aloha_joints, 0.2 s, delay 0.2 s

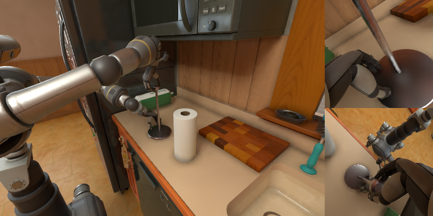R joints 112 6 -97 41 -69 104 34, 668 -53 1194, 47 7 -88, -88 -1 -47, 30, tips 13 18 104, 18 60 105, 3 61 105, -10 56 102, -24 58 92. L joints 88 19 -106 81 -139 51 -84, 669 -11 937, 8 -22 -97, -99 -9 -6, 46, tips 12 -10 105, 18 -68 106, 3 -69 105, -10 -69 102, -23 -71 91. Torso joints 281. Camera 294 -716 1440, 47 77 -43, 84 -54 -6
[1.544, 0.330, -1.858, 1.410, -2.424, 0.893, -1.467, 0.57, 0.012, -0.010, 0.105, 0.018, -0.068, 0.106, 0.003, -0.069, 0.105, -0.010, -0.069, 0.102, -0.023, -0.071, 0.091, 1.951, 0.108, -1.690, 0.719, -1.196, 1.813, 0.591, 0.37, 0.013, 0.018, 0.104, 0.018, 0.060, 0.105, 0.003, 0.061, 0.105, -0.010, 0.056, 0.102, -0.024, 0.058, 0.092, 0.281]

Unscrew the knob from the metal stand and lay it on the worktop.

[1.537, 0.330, -1.862, 1.408, -2.437, 0.891, -1.460, 0.58, 0.011, -0.009, 0.104, 0.018, -0.068, 0.106, 0.003, -0.068, 0.105, -0.010, -0.068, 0.102, -0.023, -0.071, 0.092, 1.952, 0.112, -1.691, 0.730, -1.330, 1.868, -0.362, 0.19, 0.013, 0.033, 0.101, 0.018, 0.052, 0.103, 0.003, 0.056, 0.103, -0.010, 0.056, 0.102, -0.024, 0.058, 0.092, 0.280]
